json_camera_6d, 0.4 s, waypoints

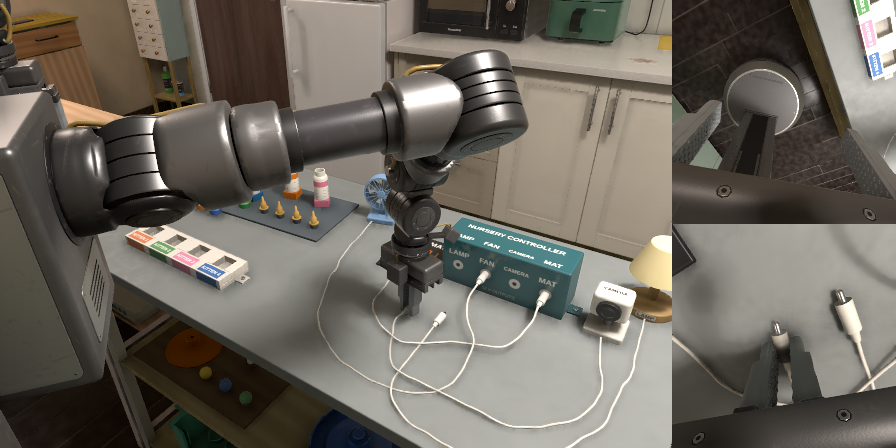R 137 153 989, 5 86 52, 63 37 -68, 12. L -487 -124 826, 5 85 52, 96 -18 21, 110. Base. Camera 665, -5 -85 -52
{"right": {"position": [0.137, 0.153, 0.989], "rotation": [0.772, -0.358, 0.525, 0.634, 0.374, -0.677], "gripper": 0.012}, "left": {"position": [-0.487, -0.124, 0.826], "rotation": [-0.273, -0.488, 0.829, 0.961, -0.181, 0.210], "gripper": 0.110}, "base": [0.000, 0.000, 0.000]}

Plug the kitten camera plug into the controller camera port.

{"right": {"position": [0.159, 0.121, 0.964], "rotation": [0.734, -0.380, 0.564, 0.678, 0.352, -0.645], "gripper": 0.000}, "left": {"position": [-0.487, -0.124, 0.826], "rotation": [-0.273, -0.488, 0.829, 0.961, -0.181, 0.209], "gripper": 0.110}, "base": [0.000, 0.000, 0.000]}
